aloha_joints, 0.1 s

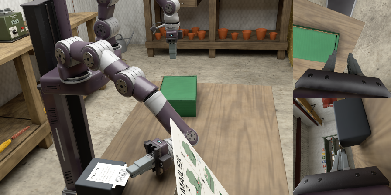R joints 24 87 18 28 97 -99 -136, 413 -583 75, -57 -82 1, 0 -1 -100, 0. L joints -9 11 18 107 0 43 14, 408 130 179, 0 -1 -100, -9 100 -1, 36. Torso joints 676. Base. Camera 665 -1201 640, -26 85 -45, 96 25 -8
[-0.164, 0.200, 0.319, 1.868, 0.009, 0.754, 0.249, 0.38, 0.416, 1.513, 0.320, 0.491, 1.697, -1.721, -2.372, 0.00, 0.676, 0.000, 0.000, 0.000]

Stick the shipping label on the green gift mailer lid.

[-0.165, 0.201, 0.318, 1.866, 0.008, 0.755, 0.250, 0.38, 0.413, 1.532, 0.299, 0.476, 1.694, -1.726, -2.386, 0.00, 0.676, 0.000, 0.000, 0.000]
